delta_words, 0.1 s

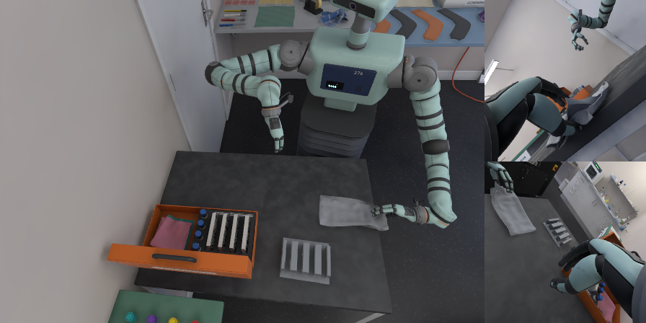R 65 788 646, 0 100 0, 13 0 -99, 24, tips 13 21 105, 18 57 105, 4 58 105. L 423 982 445, -79 62 3, 62 79 -3, 41, tips 13 -13 104, 18 -68 106, 4 -66 106. Base. Camera 1010, -6 80 59, 100 8 0

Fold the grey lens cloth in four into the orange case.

R right 0 open 1t500500500i500500500m500501500 L right 3 down 3 near 1 close 8t500496500i500505500m500506500 B500500500
